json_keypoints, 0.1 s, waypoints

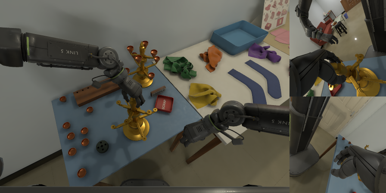R 293 -181 182, 0 0 -100, -26 97 0, 20, tips 13 23 105, 20 56 105, 5 56 106, -8 34 55, -18 33 50. L 429 49 265, 0 1 -100, 45 89 1, 36, tips 13 -15 104, 20 -64 105, 6 -63 105, -8 -34 56, -18 -33 50. Base. Head 0 54. Camera 127 0 731, 58 0 -81, 0 -100 0
{"right": {"points": [292.6, -180.9, 302.2, 298.3, -200.2, 182.2, 287.8, -161.4, 182.2], "thumb": [12.8, 23.2, 104.7], "index": [20.0, 55.9, 105.4], "middle": [4.8, 56.0, 105.5], "ring": [-8.1, 34.0, 55.0], "little": [-18.1, 32.8, 49.8]}, "left": {"points": [428.8, 48.2, 385.2, 441.7, 73.9, 265.4, 416.8, 24.0, 265.0], "thumb": [12.8, -15.0, 104.2], "index": [20.2, -63.5, 105.4], "middle": [5.7, -63.2, 105.1], "ring": [-8.0, -34.0, 55.5], "little": [-18.0, -32.8, 49.8]}, "base": [0.0, 0.0, 0.000], "head": [0.001, 0.950]}

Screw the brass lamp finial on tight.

{"right": {"points": [292.9, -180.8, 302.2, 298.5, -200.4, 182.2, 287.8, -161.1, 182.2], "thumb": [12.1, 22.3, 104.7], "index": [20.0, 56.0, 105.4], "middle": [4.8, 56.1, 105.5], "ring": [-8.1, 33.9, 54.8], "little": [-17.9, 32.9, 49.8]}, "left": {"points": [429.2, 49.1, 386.5, 428.6, 77.0, 266.5, 429.9, 21.2, 266.5], "thumb": [12.7, -15.2, 104.2], "index": [20.0, -63.8, 105.3], "middle": [5.7, -63.3, 105.1], "little": [-17.6, -32.7, 49.6]}, "base": [-0.9, 0.2, 0.000], "head": [0.017, 0.946]}
